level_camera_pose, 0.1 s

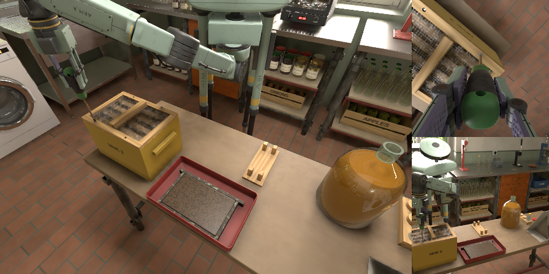R -398 321 568, 0 100 0, -99 0 -13, 31. Base. Camera 686, -1 71 71, 100 1 0
R401580392500600500401500487031 B500500500

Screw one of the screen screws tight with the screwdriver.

R400581392500600500407500536015
